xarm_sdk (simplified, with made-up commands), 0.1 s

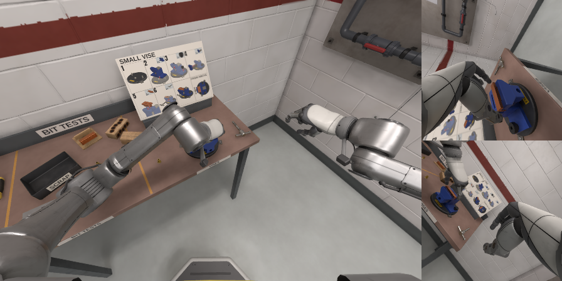R 565 -300 223, 54 13 -83, 57 68 47, 23, tips 14 23 134, 17 79 135, 7 47 80, -11 43 71. L 603 4 127, 50 27 -82, -54 84 -5, 56, tips 11 -2 134, 17 -100 135, 7 -47 73, -11 -46 64. Base. Camera 132 -3 660, 65 0 -76, -1 -100 0
right.set_servo_cartesian([564.6, -299.8, 222.9, 150.5, 16.9, 130.6])
right.set_gripper_position(190)
right.move_thumb(14.1, 23.3, 133.8)
right.move_index(16.5, 78.7, 135.3)
right.move_middle(6.5, 46.6, 80.0)
right.move_ring(-10.8, 43.4, 71.1)
left.set_servo_cartesian([602.9, 4.5, 127.0, -176.6, 34.8, -145.6])
left.set_gripper_position(456)
left.move_thumb(10.6, -1.8, 133.9)
left.move_index(16.6, -100.1, 135.4)
left.move_middle(7.0, -47.1, 72.6)
left.move_ring(-10.7, -46.0, 64.0)
base.move(0.0, 0.0, 0.0)

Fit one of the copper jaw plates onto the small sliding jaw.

right.set_servo_cartesian([564.6, -299.8, 223.0, 150.6, 16.8, 130.7])
right.set_gripper_position(188)
right.move_thumb(14.0, 23.4, 133.8)
right.move_index(16.5, 78.0, 135.3)
right.move_middle(6.5, 46.7, 80.3)
right.move_ring(-10.7, 43.4, 71.2)
left.set_servo_cartesian([605.5, -2.0, 134.5, -177.2, 31.0, -145.9])
left.set_gripper_position(454)
left.move_thumb(10.4, -1.0, 133.8)
left.move_index(16.7, -100.7, 135.4)
left.move_middle(7.0, -46.6, 78.5)
left.move_ring(-10.7, -44.6, 69.5)
base.move(0.2, -0.1, 0.0)
